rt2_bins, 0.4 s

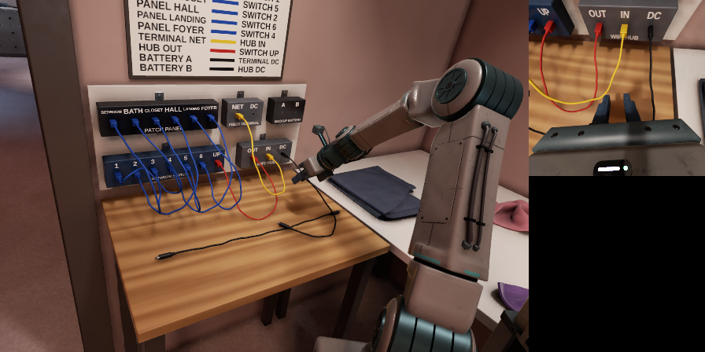R 213 -588 100, 47 -45 -76, -69 -72 0, 24. Base. Camera 303 333 555, 2 -89 -45, -99 -8 11

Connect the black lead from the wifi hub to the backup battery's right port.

0 116 203 102 124 123 160 206 128 128 128
